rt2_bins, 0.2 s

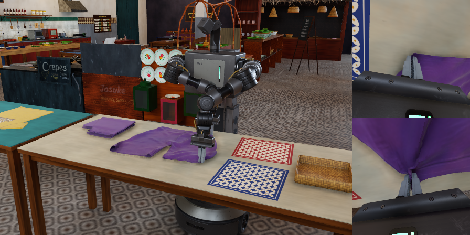R 272 92 16, -10 -1 -100, 12 -99 0, 7. L 650 223 16, 14 2 -99, 11 -99 0, 3. Base. Camera 1983 888 689, -82 -50 -29, -52 85 0

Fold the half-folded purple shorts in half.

0 128 128 128 128 128 128 238 128 128 128 128 128 128 255 128 128 128
